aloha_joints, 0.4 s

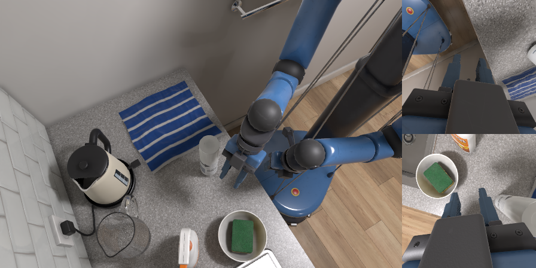R joints -34 24 104 -4 -98 7, 559 84 222, 45 21 -87, 43 -91 0, 35. L joints -15 -8 121 12 -103 73, 390 89 81, 11 -24 -97, 80 -56 23, 30. Torso joints 816. Camera 727 248 971, -19 -39 -90, -88 48 -2
[-0.255, -0.132, 2.109, 0.209, -1.804, 1.266, 0.32, -0.585, 0.414, 1.808, -0.069, -1.706, 0.120, 0.37, 0.816]

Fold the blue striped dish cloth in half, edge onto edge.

[-0.338, -0.077, 2.046, 0.226, -1.779, 1.439, 0.32, -0.472, 0.331, 2.072, -0.128, -1.862, 0.227, 0.32, 0.816]
